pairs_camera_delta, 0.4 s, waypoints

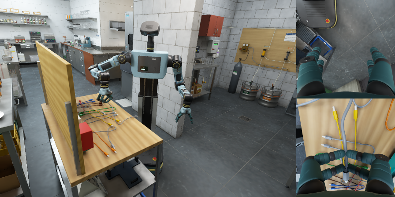R -340 38 1276, -6 92 38, -65 26 -71, 0, tips 19 -8 109, 19 8 108, -19 9 109, -19 -9 109. L 314 193 1402, -5 92 39, 100 7 -4, 112, tips 19 66 131, 19 -66 131, -19 -66 131, -19 66 131. Base. Camera 1540, 5 -92 -39

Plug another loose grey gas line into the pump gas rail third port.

R: position x=-91 y=+1 z=-8 rotation rx=+2.4 ry=-35.2 rz=-15.0 thumb thumb_x=+0 thumb_y=+15 thumb_z=-14 index index_x=+0 index_y=-21 index_z=-22 middle middle_x=+0 middle_y=-22 middle_z=-22 ring ring_x=+0 ring_y=+22 ring_z=-22 | L: position x=+0 y=+0 z=+0 rotation rx=+0.0 ry=+0.0 rz=-0.1 thumb thumb_x=+0 thumb_y=+0 thumb_z=+0 ring ring_x=+0 ring_y=+0 ring_z=+0 | base forward=+0 left=+0 turn_left=+0.0
